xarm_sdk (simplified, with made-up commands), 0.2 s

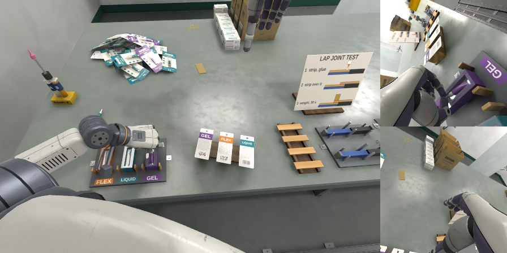R 583 68 402, 0 0 -100, 100 0 0, 96, tips 15 -12 123, 21 106 124, 4 106 125, -13 107 122, -28 104 102. L 374 289 46, 33 10 -94, -46 89 -7, 0, tips 18 -37 105, 19 -52 108, 7 -45 63, -10 -43 56, -22 -42 51. Base. Camera 118 30 619, 55 24 -80, 40 -92 0
right.set_servo_cartesian([582.9, 68.2, 402.0, -180.0, 0.0, 90.0])
right.set_gripper_position(850)
right.move_thumb(14.9, -12.0, 123.1)
right.move_index(21.1, 105.6, 124.2)
right.move_middle(3.9, 106.3, 125.3)
right.move_ring(-12.5, 106.7, 121.6)
right.move_little(-28.1, 104.4, 102.2)
left.set_servo_cartesian([374.1, 289.5, 45.6, -176.0, 20.1, -151.2])
left.set_gripper_position(0)
left.move_thumb(17.5, -37.1, 105.4)
left.move_index(19.1, -52.3, 107.5)
left.move_middle(6.6, -44.6, 62.9)
left.move_ring(-9.8, -43.0, 55.8)
left.move_little(-21.7, -41.8, 51.1)
base.move(0.0, 0.0, 0.0)

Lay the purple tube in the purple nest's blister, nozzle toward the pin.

right.set_servo_cartesian([582.8, 68.3, 401.9, -180.0, 0.0, 90.0])
left.set_servo_cartesian([374.1, 289.4, 45.6, -176.0, 20.1, -151.2])
left.set_gripper_position(82)
left.move_thumb(17.5, -30.7, 106.5)
left.move_index(17.6, -63.0, 107.6)
left.move_middle(6.6, -44.6, 65.4)
left.move_ring(-9.9, -41.0, 58.3)
left.move_little(-21.7, -41.3, 53.1)
